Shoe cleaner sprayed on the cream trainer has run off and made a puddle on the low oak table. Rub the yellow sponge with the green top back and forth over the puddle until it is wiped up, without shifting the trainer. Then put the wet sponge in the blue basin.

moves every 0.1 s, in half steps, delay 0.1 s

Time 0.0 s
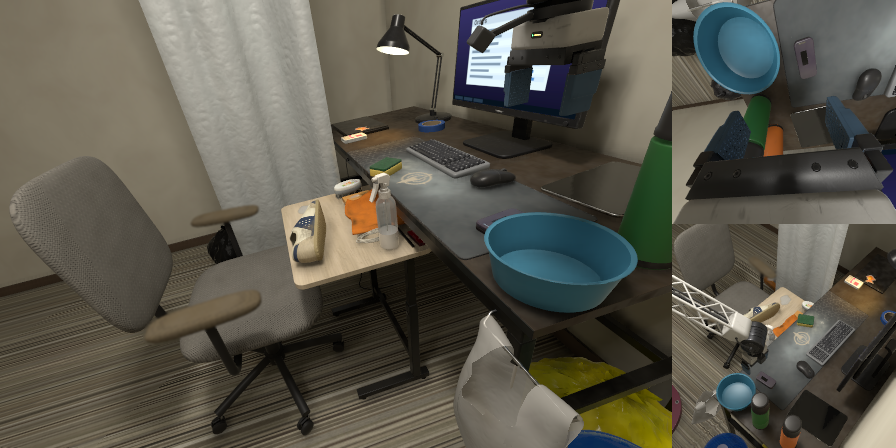C529 R573526367500600500478500598094e480395271

hold
R495504515
R487510536
R479520560500498500500
R471526579500494500500
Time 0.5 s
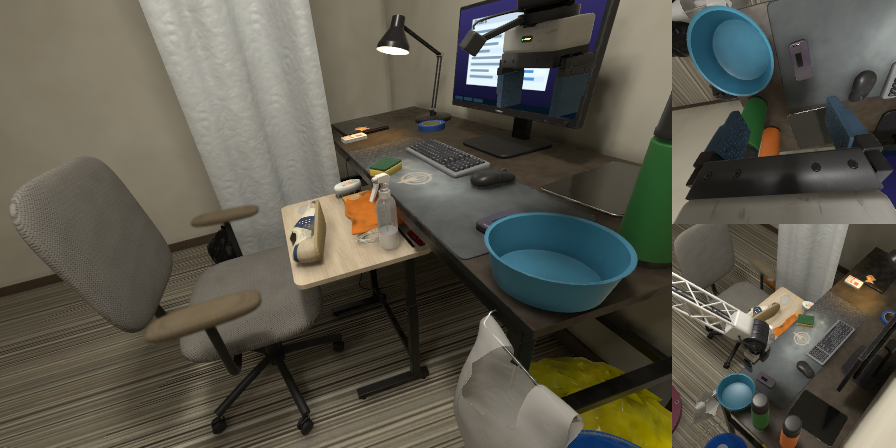C529 R570528374500600500478500598094e480397275

R467530590500490500500
R465528598500488500500
R465530598500486500500
R463530597500486500497
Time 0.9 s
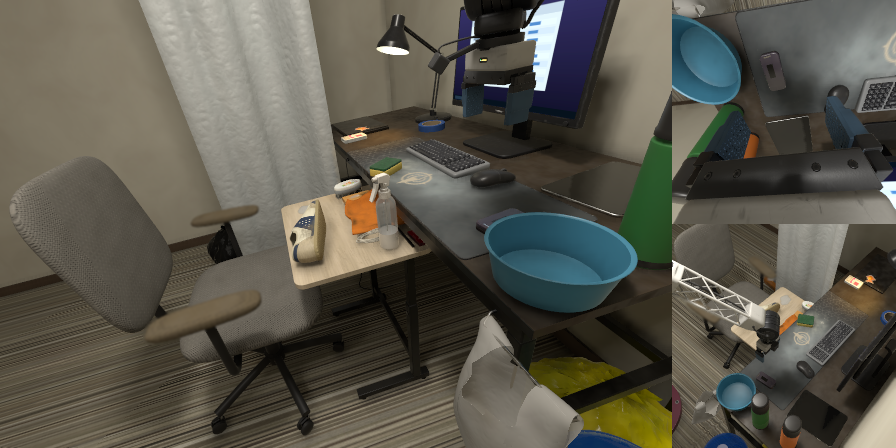C529 R564534391500600499471500596094e482401284

R462530599502484501500
R462530599502484501496
R463530597502482501500
R461530599500482500500
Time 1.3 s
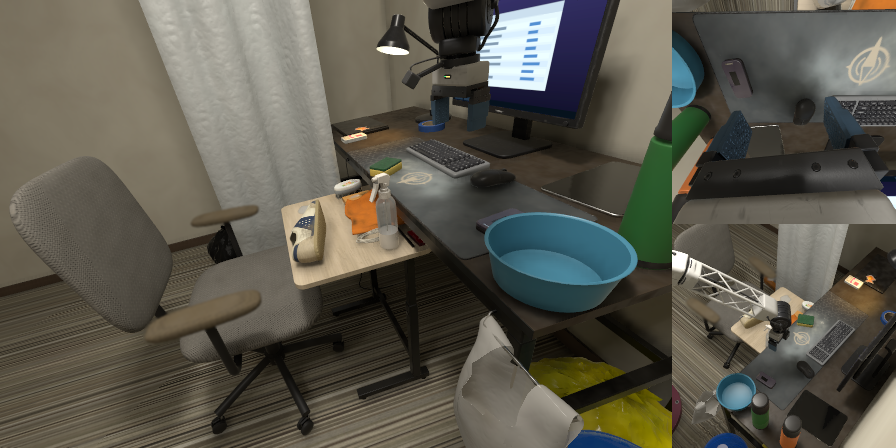C529 R555541414500600500459500591090e482411302

R462530599500482500500
R461528599500482500500
R461528597503482499500
R461528597503484499497
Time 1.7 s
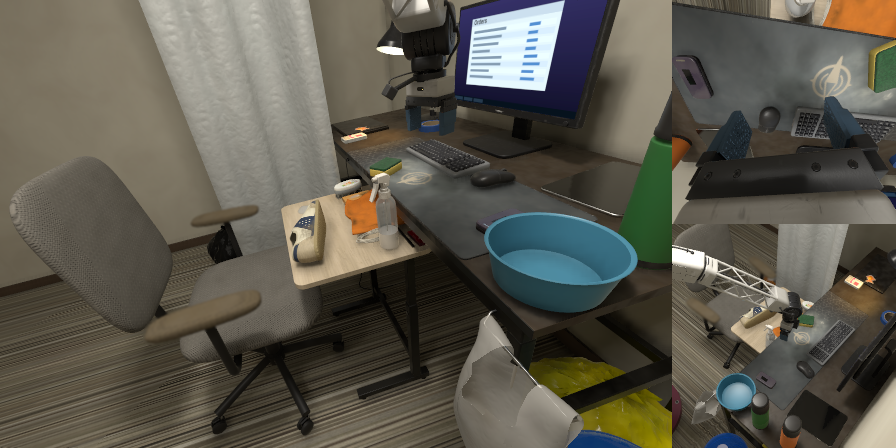C529 R548546433500600499448501586090e482418312

R461528597500484500500
R461530597500484500500
R459532596502484501500
R459534596502484501496
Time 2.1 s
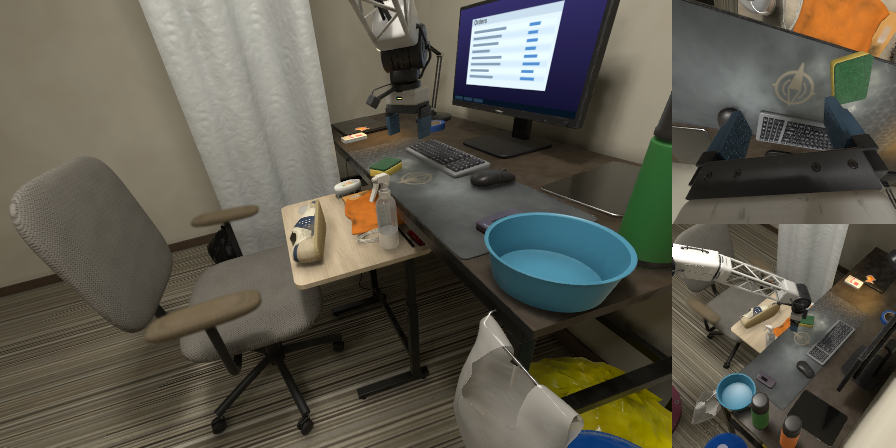C529 R540552453500600499439500579087e481429326

R462536595500486500500
R464540589500488500500
R467544580
R475546566502496501500
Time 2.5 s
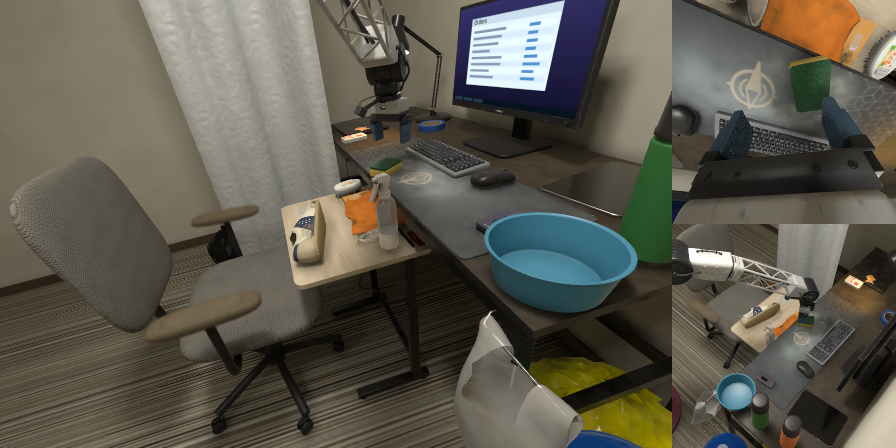C529 R532560473500600499431500573086e479442340

R481544548
R488542530
R495530517
R500514506
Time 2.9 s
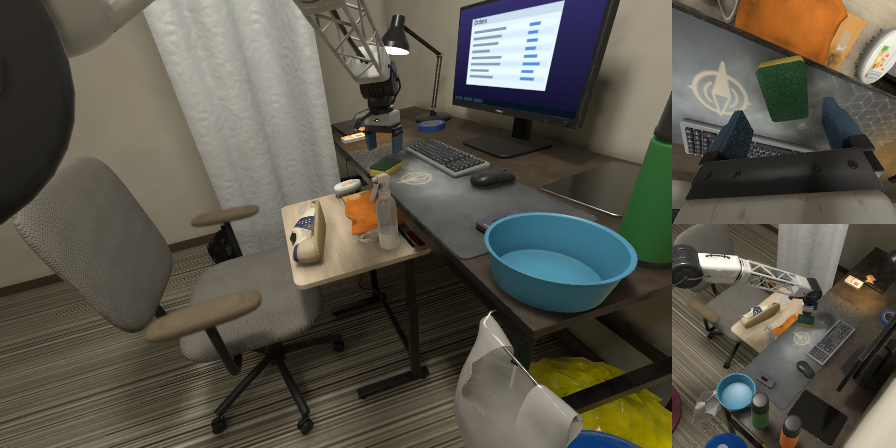C529 R528569482500600500430500572086e478452349

hold
hold
hold
R500520500
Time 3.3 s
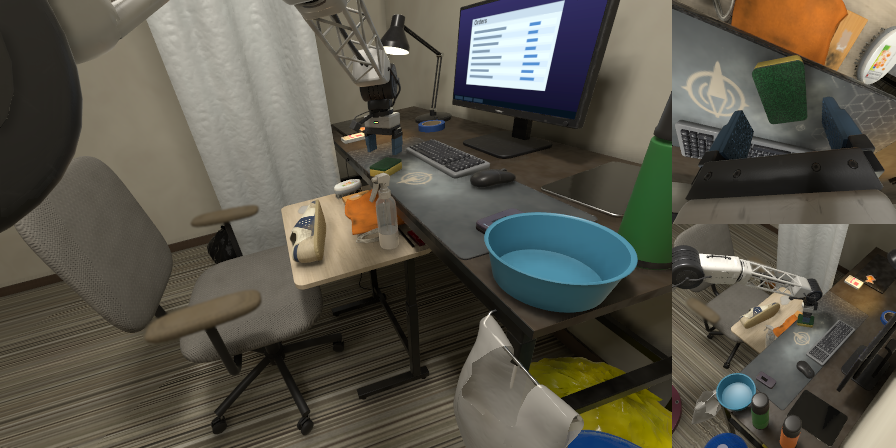C529 R528570482500600500430500572086e478454350

R500540500500502500500
R501552498
R501548498
R501542498
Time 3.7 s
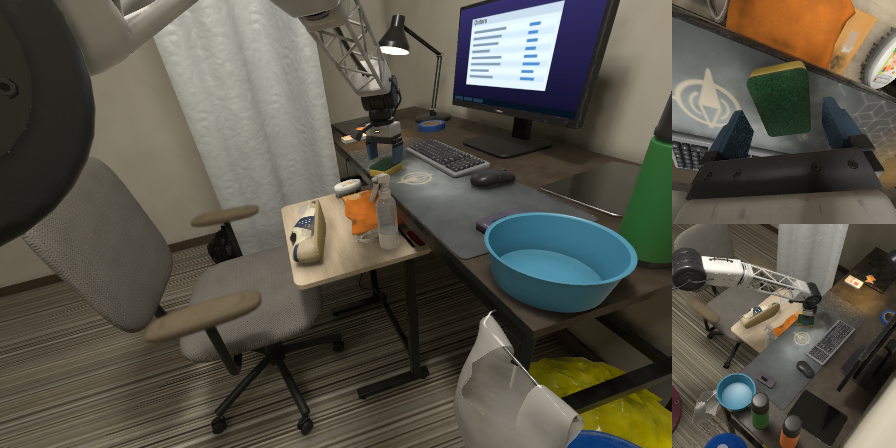C529 R529578482500600500431500572086e479457351

R500532500
R502516501
hold
R500500500
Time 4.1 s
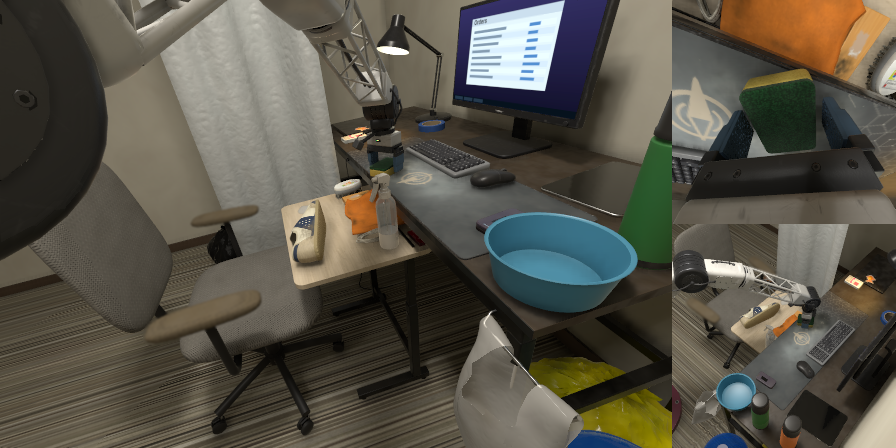C529 R529584482500600500431500572086e480460353

hold
hold
R500502500500502500496
hold
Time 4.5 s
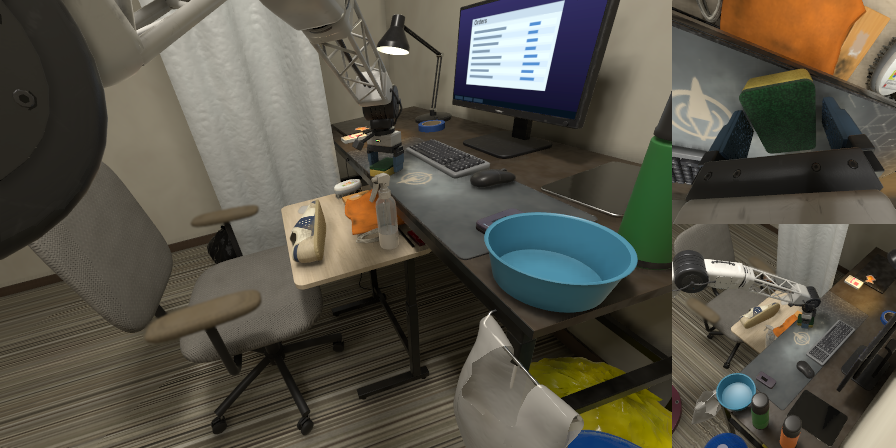C529 R529584482500600500431500573086e480460353

R500502500
hold
hold
hold
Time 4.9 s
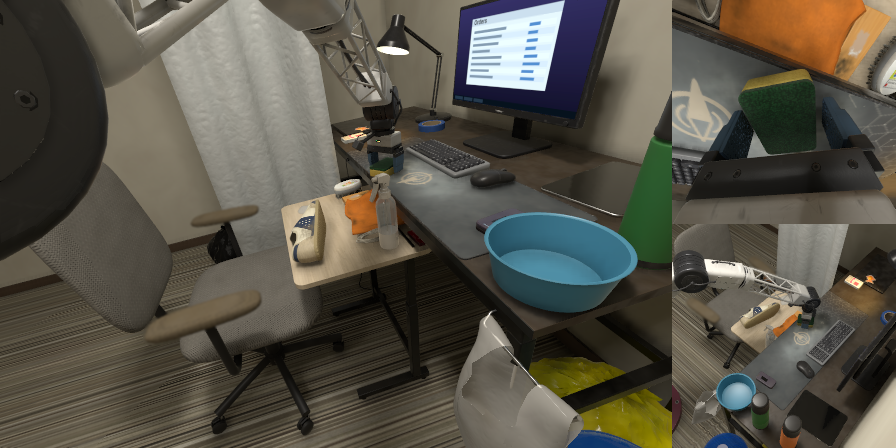C529 R529584482500600500432500573086e480460353

hold
R500500500500500500496
hold
R500500500500500500496
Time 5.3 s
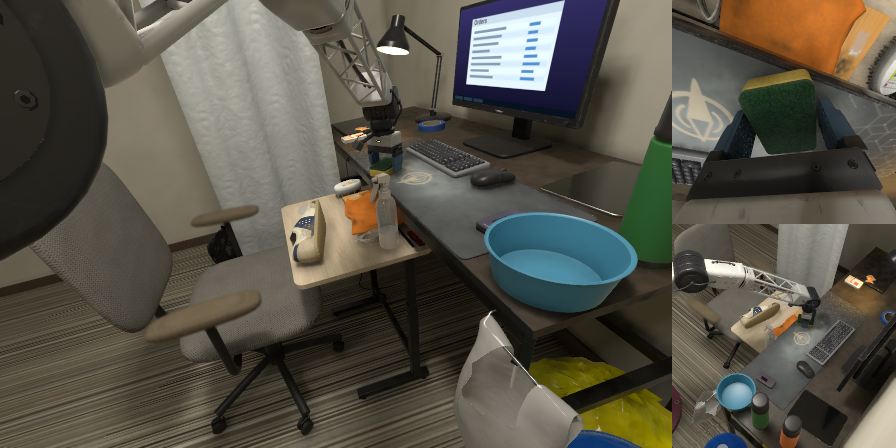C529 R529584482500600500432500573078e480460353

hold
R500500500500500500496
hold
R500500500500500500496
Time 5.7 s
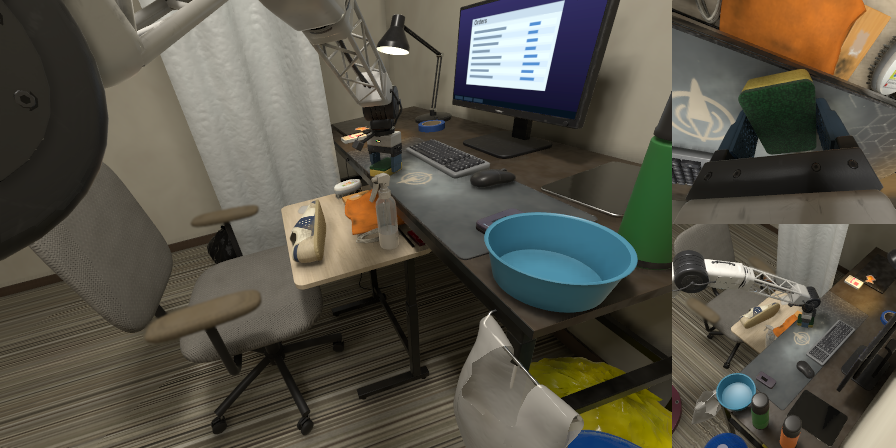C529 R529584482500600500432500573070e480460353

hold
R500500500500500500496
hold
R494486500500500500496
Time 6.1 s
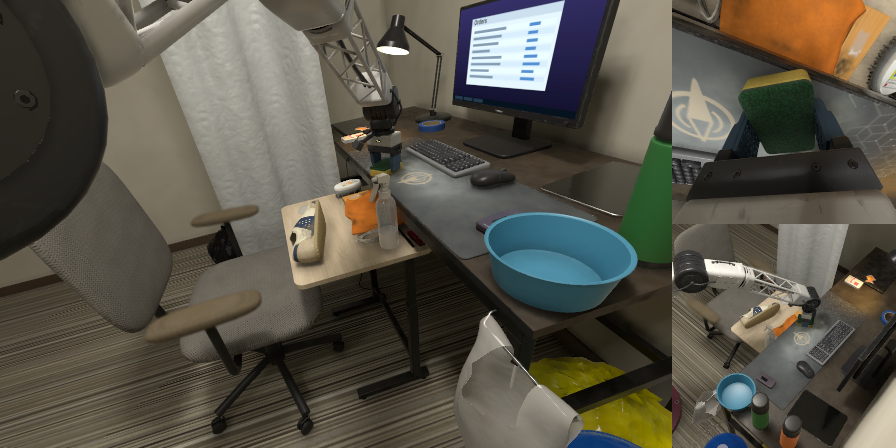C529 R529584482500600500432500573063e480460353

R483466501
R460452506500510500496
R434452511500524500500
R412460514500540500496
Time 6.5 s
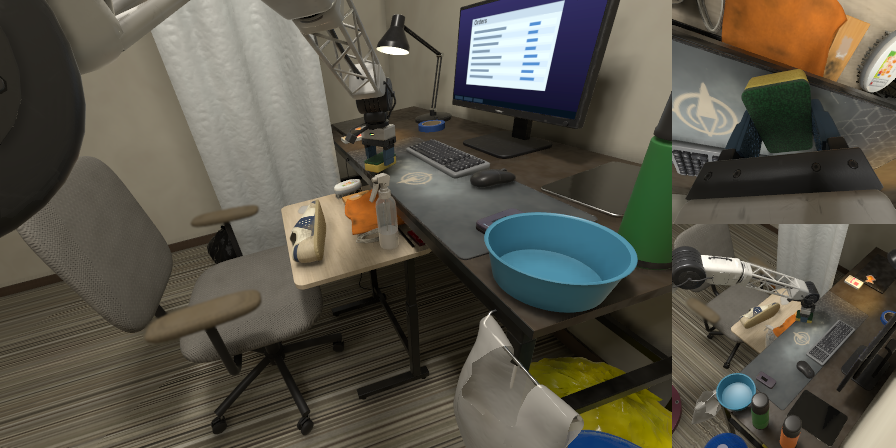C529 R520576483500600500438500578058e475455351

R400474517500552500500
R395486519500562500496
R397494522500566500500
R399500521500568500496
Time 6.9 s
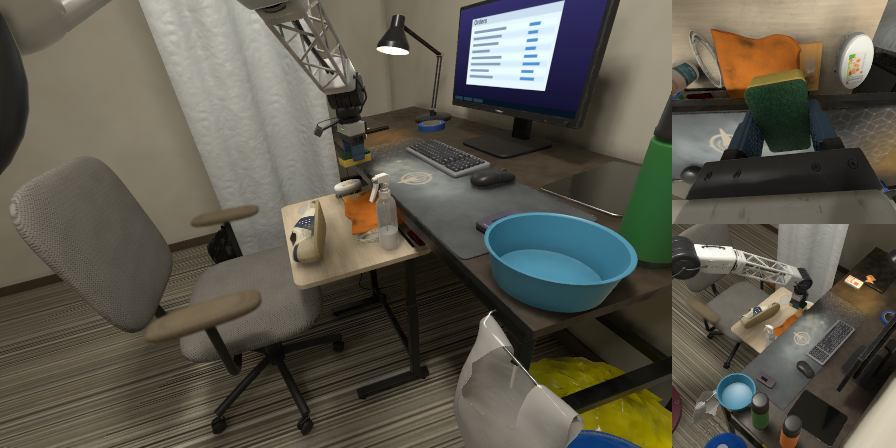C529 R499572487500600500476500597053e464451352

R402500519500568500500
R404500518500568500496
R406500519499570502500
R408502519499570502496
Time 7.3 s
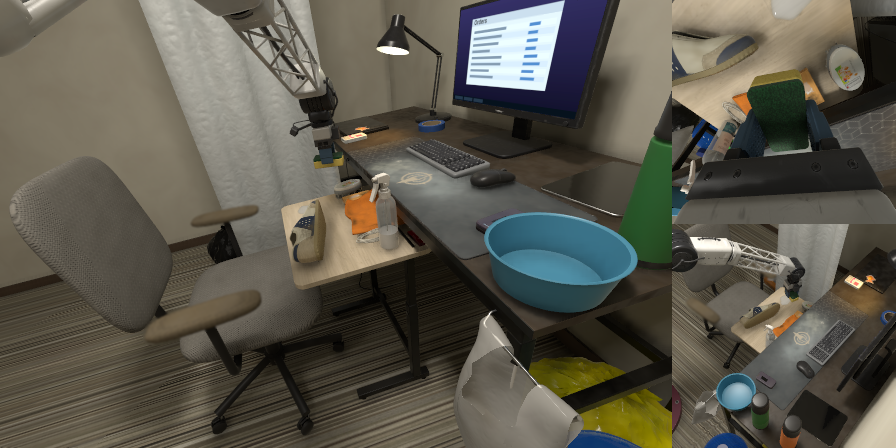C529 R481572491500600500520500598049e456451354

R406502519500568500500
R406510519500568500496
R404518518500570500500
R406534519500568500496
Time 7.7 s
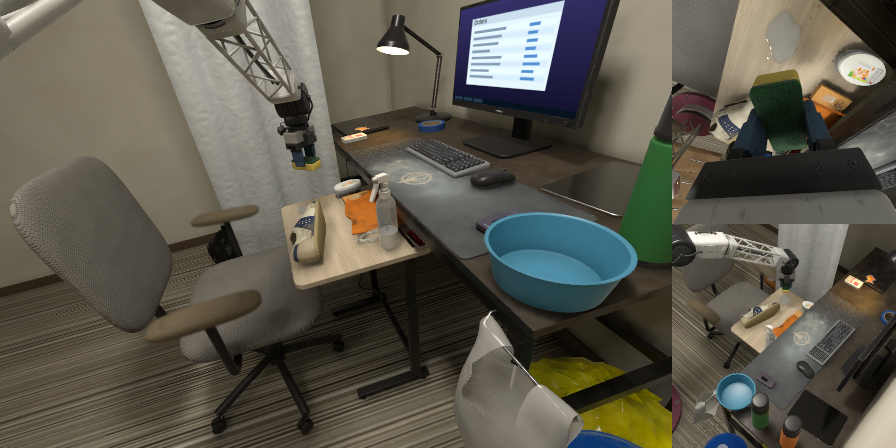C529 R462573495500600500565500576045e446452356

R410548518500566500500
R422568515500562500496
R438582512502556501500
R453594508500542500496
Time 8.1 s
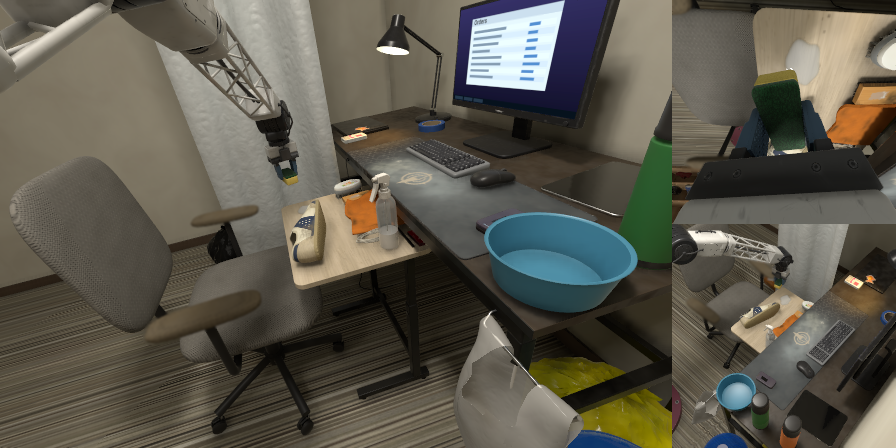C529 R442587498500600500594500534041e436461362

R471594506500524500500
R482586505500510500496
R489572503502502501500
R494560500
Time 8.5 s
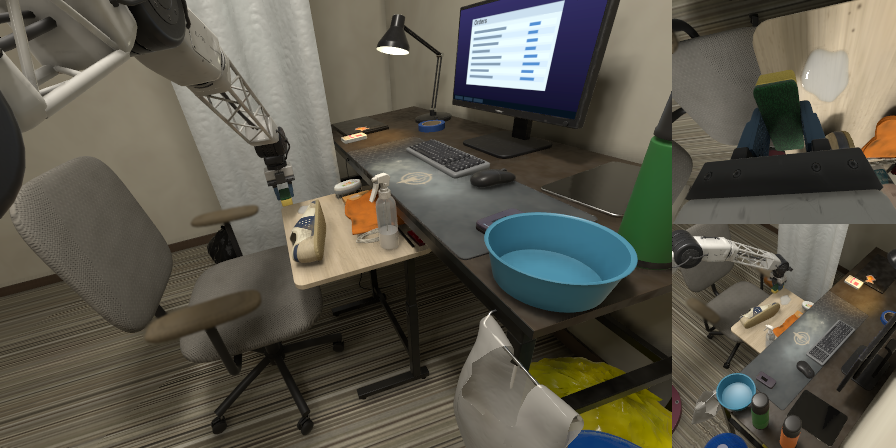C529 R438603500500600500597500523038e434469367

R498548499500500500496e499520516
R497530501
R498514499500500500506
R500500500
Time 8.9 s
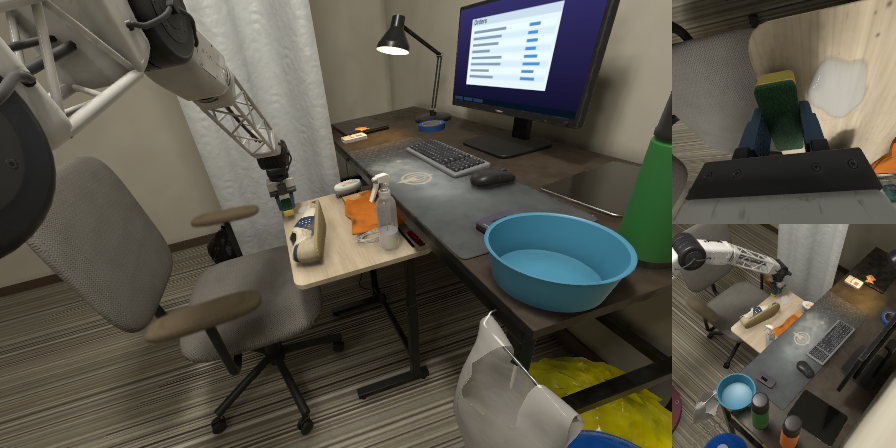C529 R437612500500600500597500523036e433475370

R500500500500500500506
R500500500
R500502500500500500506
R502512501
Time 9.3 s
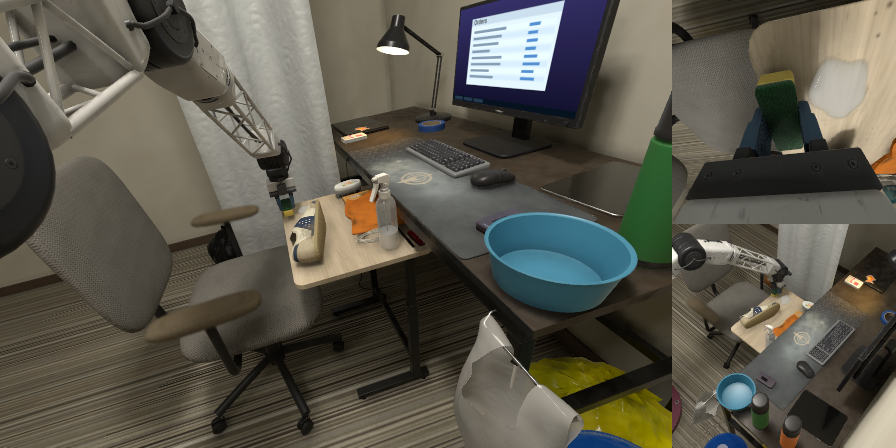C529 R437612500500600500597500523035e433475370

R501522503500500500506
R501522503
R501514503
R510504503500500500506
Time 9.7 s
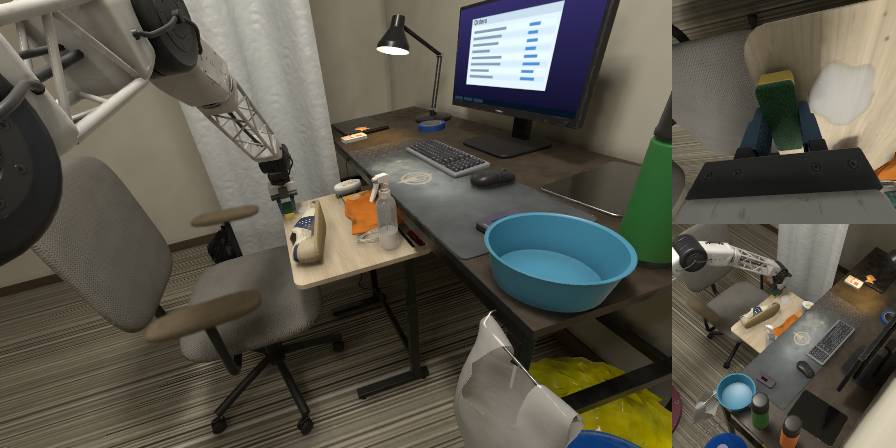C529 R437616500500600500597500523034e433477371

R519500506
R523500507500500500500
R523502505
R523504505
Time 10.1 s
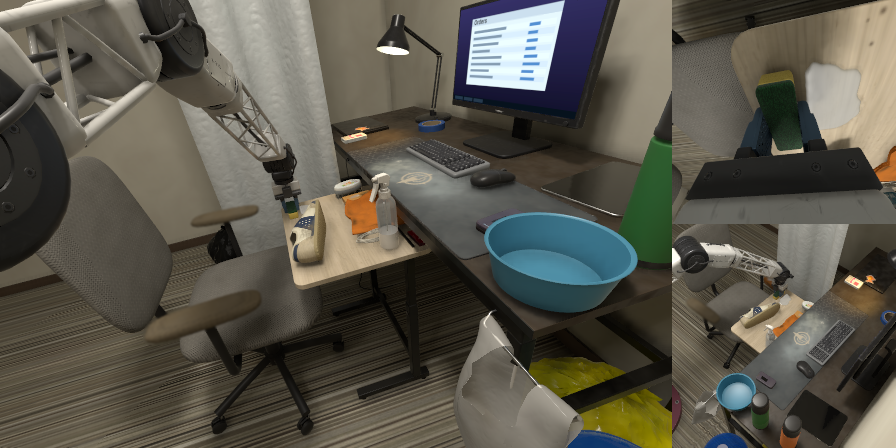C529 R442616501500600500597500523033e436478372

R523504505
R523506505
R526504504
R526504504
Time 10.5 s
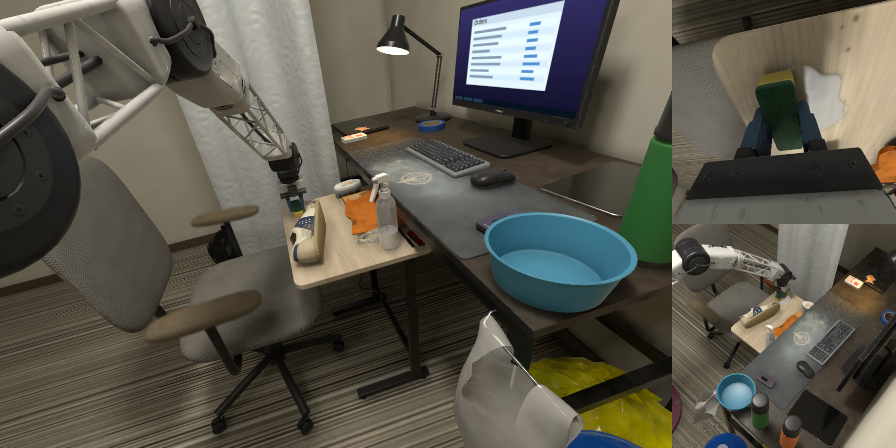C529 R447616502500600500597500523034e438480372

R524504503
R523504505
R523504505
R525502506
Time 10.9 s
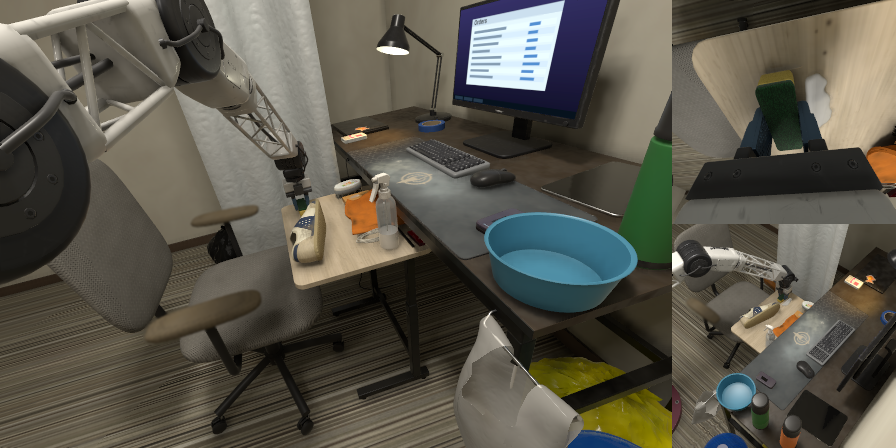C529 R451616503500600500597500523034e440481372

R525502506
R525502506
R523502505
R523502505
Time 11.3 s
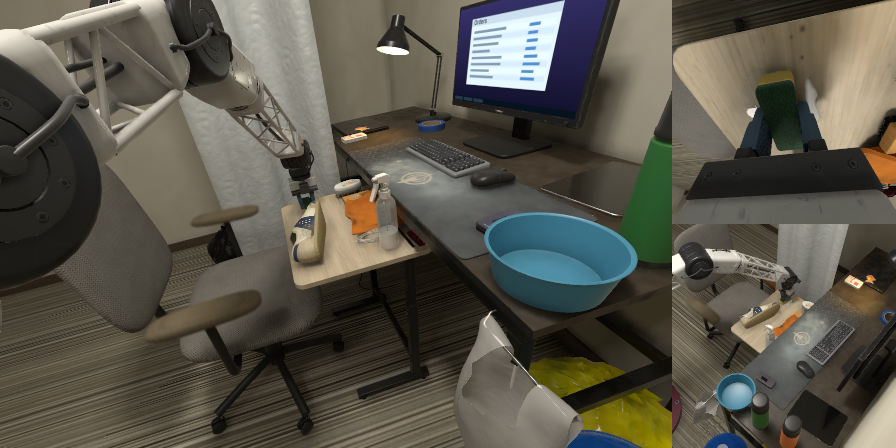C529 R457616505500600500597500523033e444483373

R522502505
R523504505
R518502503
R497502495
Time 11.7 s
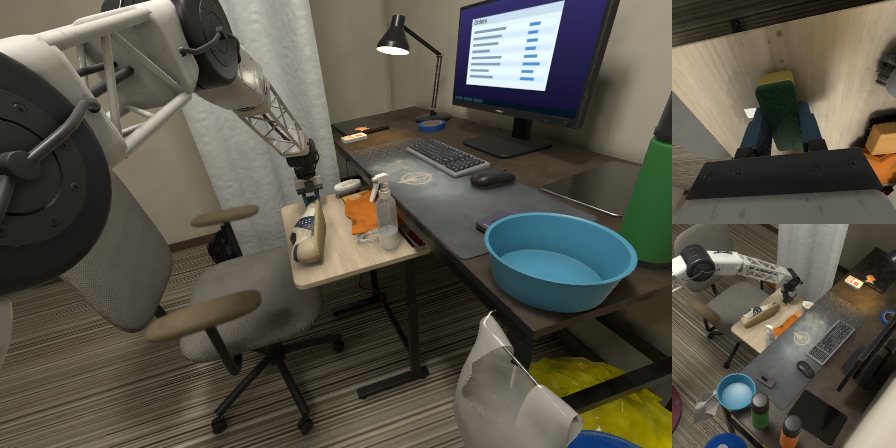C529 R461616506500600500597500523034e446484373

R473502487
R452502479
R445502476
R448502477
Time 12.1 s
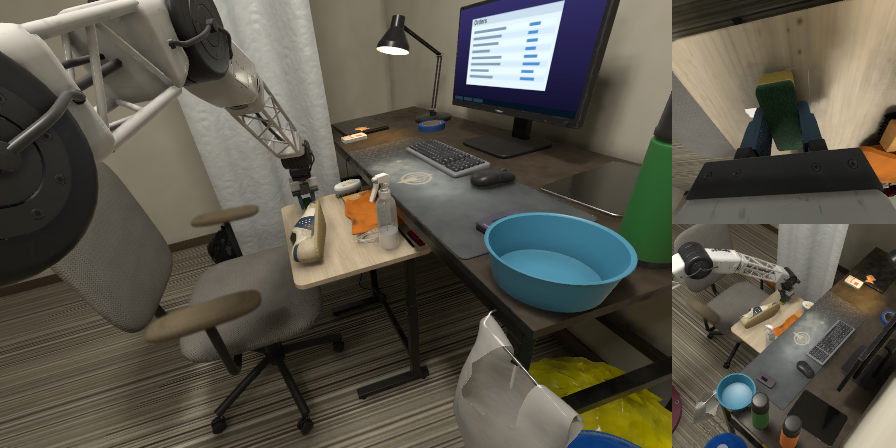C529 R455616503500600500597500523034e443481372

R464502482
R495502494
R525502506
R549502511
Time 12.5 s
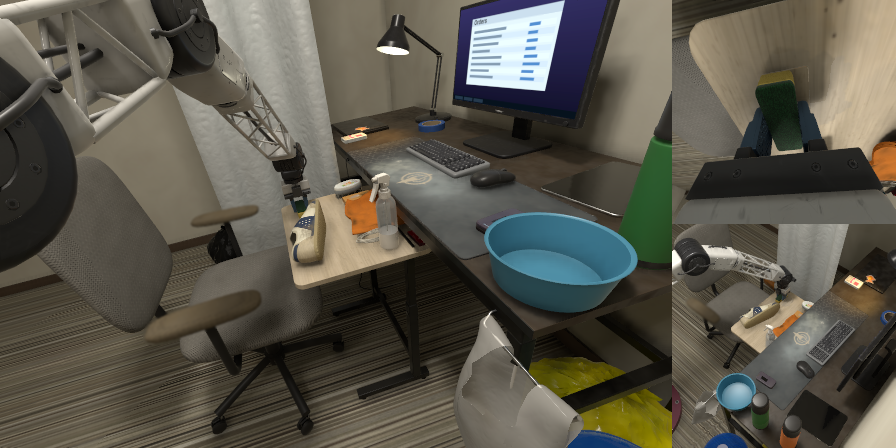C529 R451616500500600500597500523034e441479371

R557502514
R555502513
R538502512
R504502508
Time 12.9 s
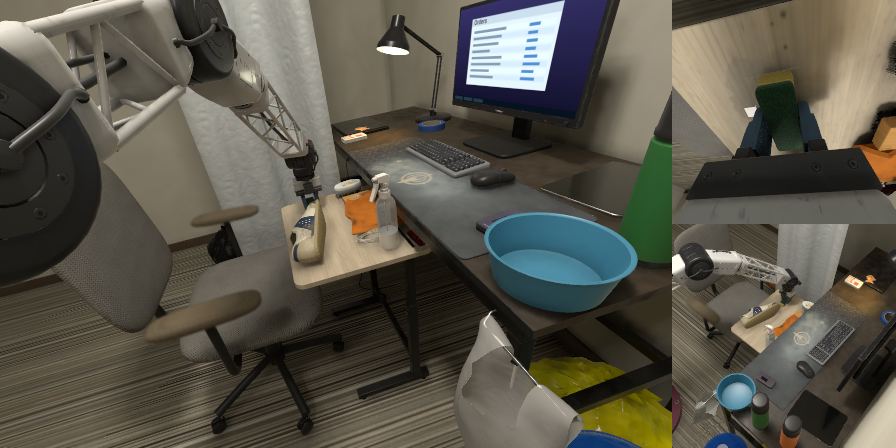C529 R461616503500600500597500523033e446482372

R471504506
R447504508
R438502510
R439502508
